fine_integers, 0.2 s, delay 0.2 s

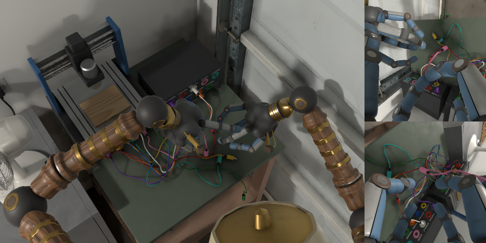R 679 -56 1023, 3 74 -67, 73 45 52, 62, tips 0 -41 179, 41 0 179, 0 41 179, -41 0 179. L 656 41 1120, 26 -45 -86, -91 17 -37, 0, tips 0 14 163, 123 0 175, 0 -2 163, -116 0 177. Base. Camera 4 114 2301, 50 -2 -87, -9 -100 -3
67928,-5617,102273,-10535,-24073,-10854,6184,0,-4076,17889,4109,4,17909,17,4068,17879,-4056,20,17884,65567,4115,112007,17995,-23479,8192,0,0,1443,16261,12269,-8,17492,1,-157,16261,-11564,-19,17685,0,0,0

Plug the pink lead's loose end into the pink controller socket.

67955,-3383,99238,-6217,-25539,-7703,6231,0,-4030,17911,4123,4,17871,16,4106,17891,-4038,7,17901,65591,4100,112007,17994,-23477,8191,0,0,720,15694,12900,-5,17009,1,870,15417,-11556,-19,17687,10,0,-1
